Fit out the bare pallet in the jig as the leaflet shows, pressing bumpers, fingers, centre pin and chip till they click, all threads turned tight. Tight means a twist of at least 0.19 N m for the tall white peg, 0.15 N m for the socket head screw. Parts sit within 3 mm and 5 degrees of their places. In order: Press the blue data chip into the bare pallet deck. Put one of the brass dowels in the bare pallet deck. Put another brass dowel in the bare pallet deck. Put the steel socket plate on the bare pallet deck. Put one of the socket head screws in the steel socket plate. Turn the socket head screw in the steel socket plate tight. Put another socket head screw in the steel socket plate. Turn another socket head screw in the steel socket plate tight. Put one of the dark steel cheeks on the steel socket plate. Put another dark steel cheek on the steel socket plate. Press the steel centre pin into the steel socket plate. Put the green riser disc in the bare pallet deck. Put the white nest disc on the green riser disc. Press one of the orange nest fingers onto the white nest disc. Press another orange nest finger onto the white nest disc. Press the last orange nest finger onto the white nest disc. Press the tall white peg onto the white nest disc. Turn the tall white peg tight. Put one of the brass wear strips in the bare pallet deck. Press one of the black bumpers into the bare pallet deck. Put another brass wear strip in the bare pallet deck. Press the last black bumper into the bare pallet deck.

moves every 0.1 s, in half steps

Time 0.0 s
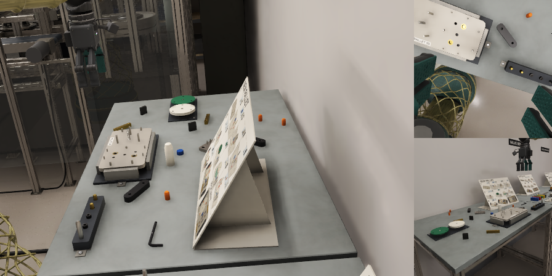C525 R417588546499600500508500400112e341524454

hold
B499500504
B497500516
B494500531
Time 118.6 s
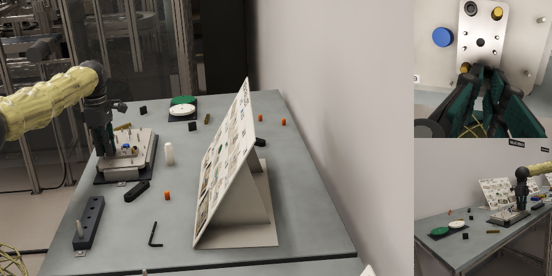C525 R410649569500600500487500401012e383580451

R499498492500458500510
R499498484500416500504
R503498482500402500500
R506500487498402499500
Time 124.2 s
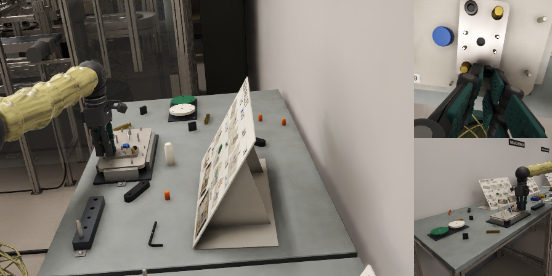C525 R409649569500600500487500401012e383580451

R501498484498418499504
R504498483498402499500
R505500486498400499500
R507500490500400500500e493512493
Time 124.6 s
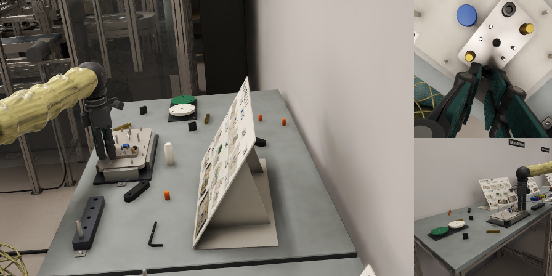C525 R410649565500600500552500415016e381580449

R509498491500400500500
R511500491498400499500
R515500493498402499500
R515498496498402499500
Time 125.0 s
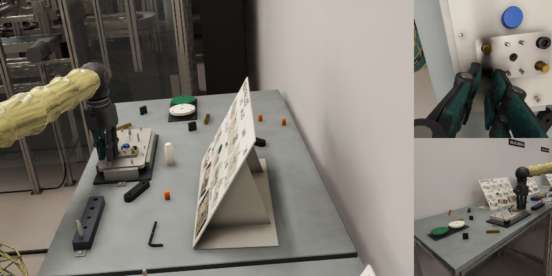C525 R413649563500600500596500473016e380581448

R512498496500420500500
R506500499500458500500
hold
hold
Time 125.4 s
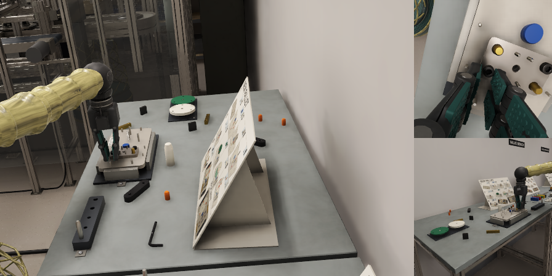C525 R415649563500600500600500510016e380581448

R493498503500542500484
R486498502500584500500e498508496
R484498506500598500500
R484498509500600500500
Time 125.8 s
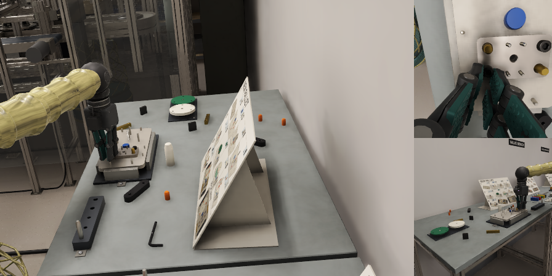C525 R412649563500600500592500462012e380582448

R486498510502600501500
R488498514502598501500
R490498515502598501500
R494498515502600501500e509496511
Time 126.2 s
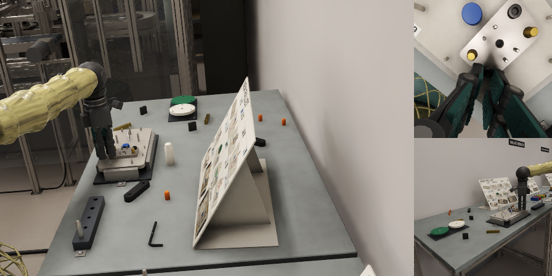C525 R410649566500600500542500409012e382580449

R496498517502600501500e511502512
R498498513502580501500
R498498506500542500500
hold
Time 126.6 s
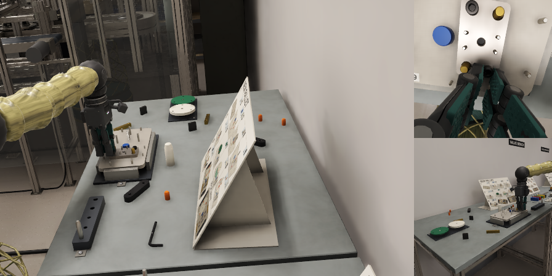C525 R409649569500600500488500401012e384580451

hold
R500498490500458500510
R501498484500416500504
R503498482501400498500
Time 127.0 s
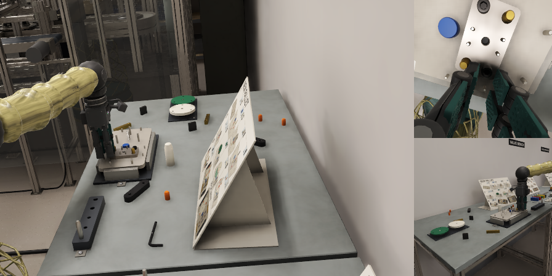C525 R410649567500600500517500401021e382580450

R505500489501400498500
R507500490498400499500e495510494
R510500490498402499500
R511500488498402499500
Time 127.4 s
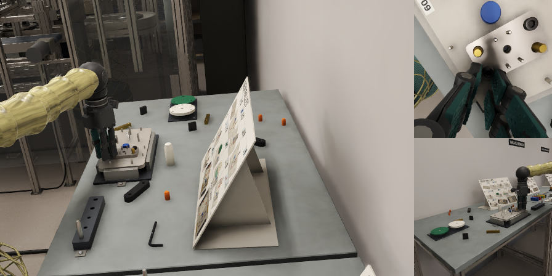C525 R411649564500600501580500440016e380582448

R513498492498400499500
R514498498498400499500
R513498499500420500500
R507500500500460500500
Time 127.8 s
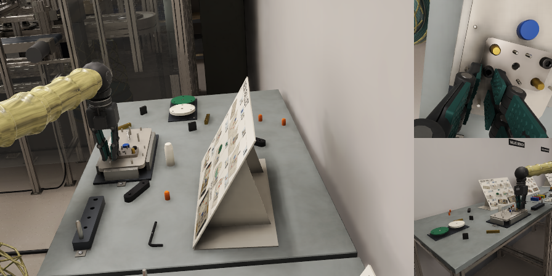C525 R414649563500600500600500505016e380581448

hold
hold
R499498502500500500500
hold
hold
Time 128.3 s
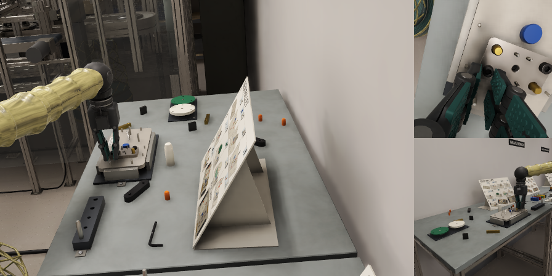C525 R415649563500600500600500509016e380581448

R492500501500542500484
R486500502500582500500e498504499
R484500506500598500500e500506497
R484498509500600500500e503504502
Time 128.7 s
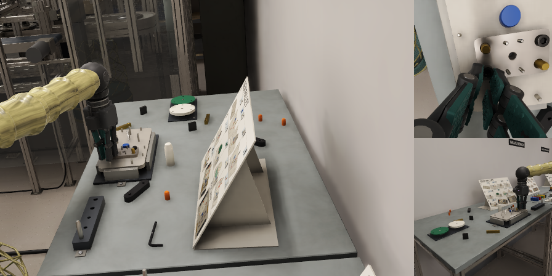C525 R412649564500600500588500453012e380582447

R486498510500598500500
R488498514502598501500
R490498515502600501500
R494498515502600501500
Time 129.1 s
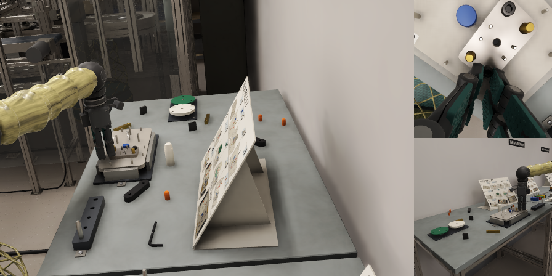C525 R410649566500600500533499406012e382581449

R497498515502600501500
R498498513502580501500
R498498506502542501500
hold
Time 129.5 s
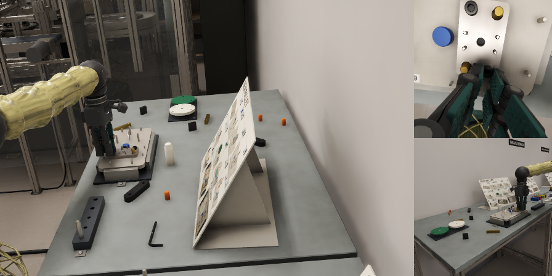C525 R409649569500600500487500401012e384579451

hold
R498498499498500499510
R498498499498500499504
hold
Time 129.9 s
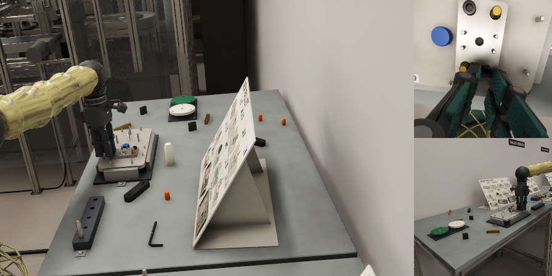C525 R409649568500600500487500401017e383579451

hold
hold
R499500502
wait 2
R502498494500458500500e494512491
R500498486500416500500
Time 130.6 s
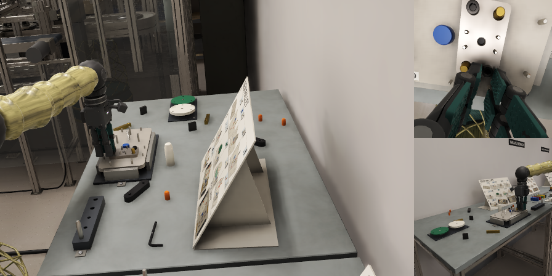C525 R410649568500600500499500400016e383580451

R503500482500402500500
R505500486500402500500
R508500489500400500500
R510500490498400499500
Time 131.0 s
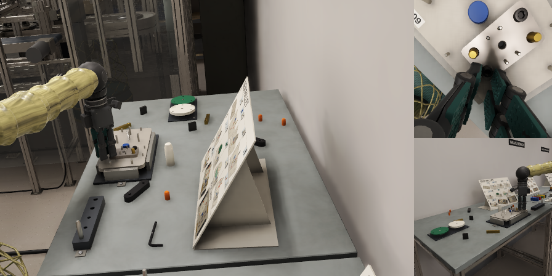C525 R411649565500600500567501426016e381581448

R511498491498400499500e496508495
R513498495500400500500
R514500498500402500500
R513498499500420497500
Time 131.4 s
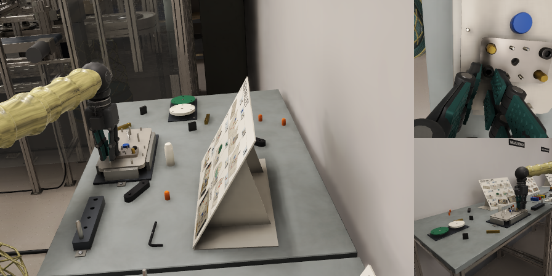C525 R414649563499600500600501491016e380582448

R506500499498458499500
R500500500500488500500
hold
hold
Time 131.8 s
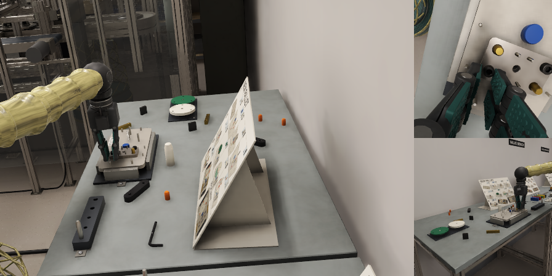C525 R415649563500600500600500510016e380581448

R493498503500542500484
R488498504500584500500
R484498506500598500500
R484498509500600500500e503502502
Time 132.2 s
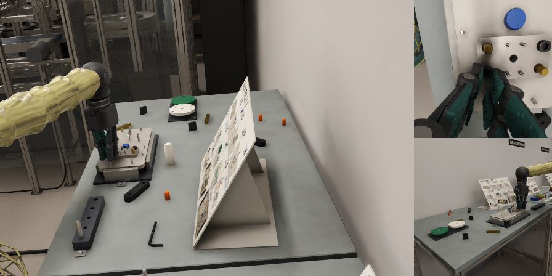C525 R412649563500600500592500462012e380581448

R486498510502600501500e504502505
R488498514502600501500e507502507
R490498515502598501500
R494498515502600501500
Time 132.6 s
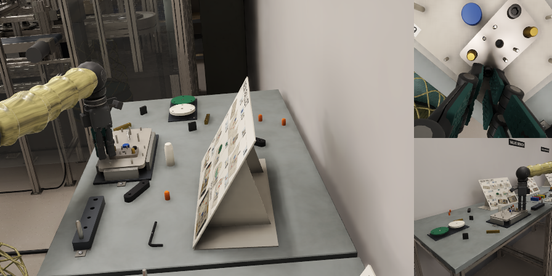C525 R410649566500600500542500409012e382581449

R497498515502600501500
R499498512502580501500
R499498504502542501500
hold
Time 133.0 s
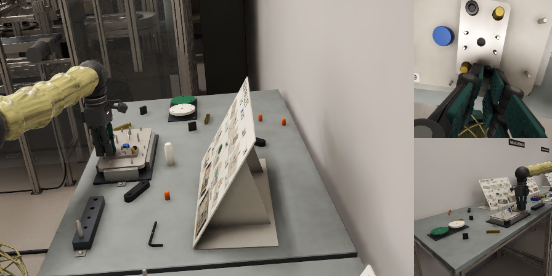C525 R410649569500600500488500401012e383579451

hold
R500498490500458497510
R501498484500416497504
R503498482498400499500e489514488
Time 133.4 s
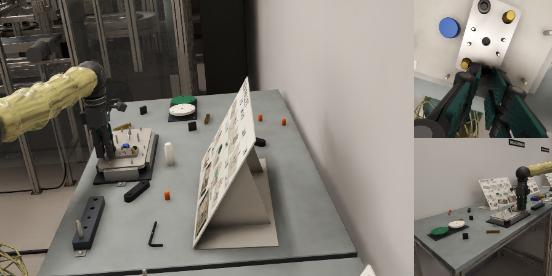C525 R410649567500600501517501401017e382580450

R506500487498400499500
R508502489498400499500
R509498491498402499500
R510498492498402499500
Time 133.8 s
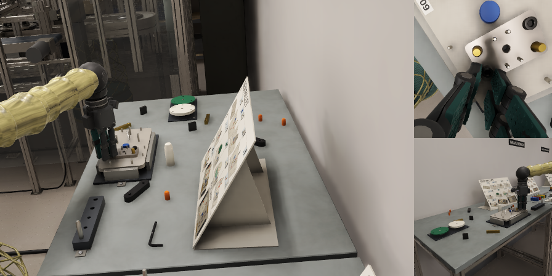C525 R411649564500600500580500439016e380581448

R513500495500400500500
R515500496499400502500
R512498496498420499500e502506501
R506498499500458497500e500508500
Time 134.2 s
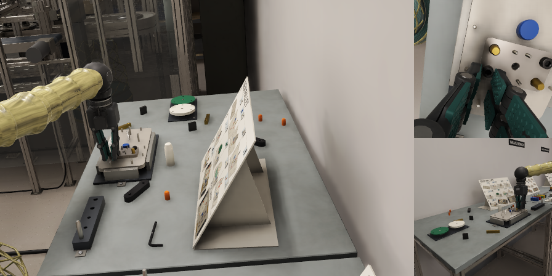C525 R415649563500600500600500504016e380581448

hold
R499500502500500500500
hold
R497500500500520500484
